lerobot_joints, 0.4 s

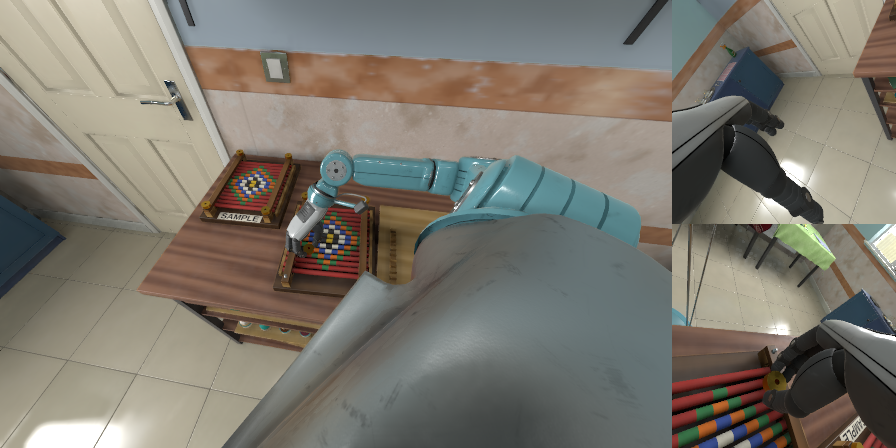R joints 10 62 -20 116 85 -65 -47, 354 -269 915, 0 0 -100, 28 96 0, 21, tips 15 27 124, 24 64 125, 6 62 125. L joints 119 93 -104 143 68 -73 52, 367 336 1105, 0 0 -100, -100 0 0, 96, tips 15 12 123, 21 -106 124, 4 -106 125. Torso joints 366. Base. Head -52 51. Camera 96 -59 1416, 39 -49 -78, -78 -62 0
{"right_j1.pos": 10.4, "right_j2.pos": 61.7, "right_j3.pos": -19.8, "right_j4.pos": 116.4, "right_j5.pos": 85.2, "right_j6.pos": -64.9, "right_j7.pos": -47.2, "right_grip.pos": 22, "right_thumb_x.pos": 15.1, "right_thumb_y.pos": 26.6, "right_thumb_z.pos": 124.4, "right_index_x.pos": 23.8, "right_index_y.pos": 63.7, "right_index_z.pos": 125.4, "right_middle_x.pos": 6.0, "right_middle_y.pos": 62.0, "right_middle_z.pos": 125.3, "left_j1.pos": 118.8, "left_j2.pos": 93.4, "left_j3.pos": -104.4, "left_j4.pos": 142.5, "left_j5.pos": 68.1, "left_j6.pos": -73.2, "left_j7.pos": 52.3, "left_grip.pos": 100, "left_thumb_x.pos": 15.1, "left_thumb_y.pos": 12.0, "left_thumb_z.pos": 123.1, "left_index_x.pos": 21.2, "left_index_y.pos": -105.7, "left_index_z.pos": 124.2, "left_middle_x.pos": 4.1, "left_middle_y.pos": -106.2, "left_middle_z.pos": 125.3, "t1.pos": 366.3, "forward.pos": 0.0, "left.pos": 0.0, "turn_left.pos": 0.0, "pan.pos": -51.6, "tilt.pos": 51.3}

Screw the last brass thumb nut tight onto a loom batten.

{"right_j1.pos": 23.6, "right_j2.pos": 48.6, "right_j3.pos": -31.5, "right_j4.pos": 113.6, "right_j5.pos": 78.7, "right_j6.pos": -73.8, "right_j7.pos": -48.0, "right_grip.pos": 7, "right_thumb_x.pos": 15.1, "right_thumb_y.pos": 31.4, "right_thumb_z.pos": 123.5, "right_index_x.pos": 22.9, "right_index_y.pos": 60.1, "right_index_z.pos": 124.3, "right_middle_x.pos": 6.0, "right_middle_y.pos": 59.6, "right_middle_z.pos": 124.6, "left_j1.pos": 118.7, "left_j2.pos": 93.5, "left_j3.pos": -104.4, "left_j4.pos": 142.6, "left_j5.pos": 68.0, "left_j6.pos": -73.1, "left_j7.pos": 52.3, "left_grip.pos": 100, "left_thumb_x.pos": 15.1, "left_thumb_y.pos": 12.0, "left_thumb_z.pos": 123.1, "left_index_x.pos": 21.2, "left_index_y.pos": -105.7, "left_index_z.pos": 124.2, "left_middle_x.pos": 4.1, "left_middle_y.pos": -106.2, "left_middle_z.pos": 125.3, "t1.pos": 366.4, "forward.pos": 0.0, "left.pos": 0.0, "turn_left.pos": 0.0, "pan.pos": -51.5, "tilt.pos": 51.3}
